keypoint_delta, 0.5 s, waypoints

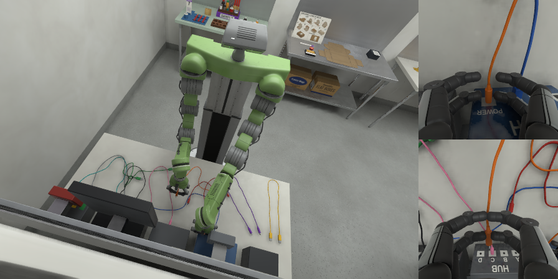R -29 1035 375, -3 99 -12, 97 0 -23, 0, tips 19 -7 131, 18 5 130, -18 10 129, -18 -10 129. L 124 1093 190, 9 99 -5, 97 -10 -23, 22, tips 19 19 131, 18 -19 131, -18 -18 131, -18 17 131. Base. Camera 1124, 11 81 58, 99 -14 0

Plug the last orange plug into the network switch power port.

R500500501t499523479i500467467m500469473r500532472 L505478511496501502505500500t500499500i500502500m500501501r500500500 B500500500
